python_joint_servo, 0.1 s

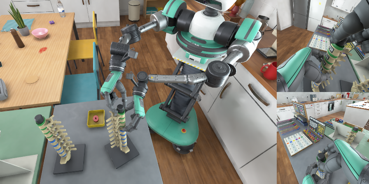R joints 83 24 -58 66 60 -60 60, 708 -53 1120, 12 57 -81, 98 -20 1, 13, tips 17 29 123, 15 70 125, 7 44 63, -10 43 56, -22 42 51. L joints 83 -3 -90 55 17 -79 156, 705 -47 1007, 76 -28 -59, -36 -93 -2, 44, tips 15 -17 125, 24 -77 126, 7 -76 125, -10 -43 56, -22 -42 51. Torso joints 286. Base. Camera 983 212 1621, -56 -38 -74, -59 80 4
right.servo_j([1.451, 0.412, -1.006, 1.154, 1.043, -1.055, 1.043])
right.gripper.move(0.013)
right.move_thumb(0.017, 0.029, 0.123)
right.move_index(0.015, 0.070, 0.125)
right.move_middle(0.007, 0.044, 0.063)
right.move_ring(-0.010, 0.043, 0.056)
right.move_little(-0.022, 0.042, 0.051)
left.servo_j([1.449, -0.050, -1.569, 0.968, 0.292, -1.386, 2.729])
left.gripper.move(0.044)
left.move_thumb(0.015, -0.017, 0.125)
left.move_index(0.024, -0.077, 0.126)
left.move_middle(0.007, -0.076, 0.125)
left.move_ring(-0.010, -0.043, 0.056)
left.move_little(-0.022, -0.042, 0.051)
torso.move(0.286)
base.move(0.000, 0.000, 0.000)

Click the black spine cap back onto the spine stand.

right.servo_j([1.452, 0.415, -1.004, 1.157, 1.045, -1.059, 1.042])
right.gripper.move(0.027)
right.move_thumb(0.016, 0.019, 0.124)
right.move_index(0.015, 0.078, 0.126)
right.move_middle(0.007, 0.042, 0.070)
right.move_ring(-0.010, 0.041, 0.061)
right.move_little(-0.021, 0.040, 0.055)
left.servo_j([1.447, -0.032, -1.570, 1.003, 0.289, -1.403, 2.737])
left.gripper.move(0.059)
left.move_thumb(0.015, -0.010, 0.125)
left.move_index(0.024, -0.083, 0.126)
left.move_middle(0.007, -0.082, 0.125)
left.move_ring(-0.010, -0.041, 0.061)
left.move_little(-0.021, -0.040, 0.056)
